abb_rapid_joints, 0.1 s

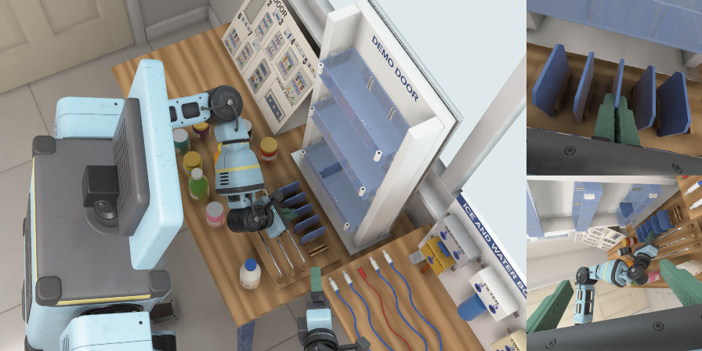R joints 85 65 -49 111 124 -59 42, 474 -191 423, 19 87 -46, 6 -48 -88, 110. L joints 92 23 -117 103 16 -85 122, 515 133 63, 73 22 -64, 29 -96 0, 3. Torso joints 461. Base. Camera 253 -499 1712, 11 42 -90, 98 -18 4
T_ROB_R: MoveAbsJ [85.5,64.6,-49.2,111.1,123.6,-59.1,41.7], vmax, fine, tool0;
T_ROB_R: g_MoveTo 110.0;
T_ROB_L: MoveAbsJ [91.6,22.7,-116.6,103.5,16.4,-85.4,121.5], vmax, fine, tool0;
T_ROB_L: g_MoveTo 3.0;
Set_torso [460.7];
Set_base [0.0,0.0,0.0];

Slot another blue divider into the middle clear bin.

T_ROB_L: MoveAbsJ [92.4,23.2,-116.0,104.8,17.0,-86.2,121.0], vmax, fine, tool0;
T_ROB_L: g_MoveTo 0.0;
Set_base [-0.1,0.1,0.0];
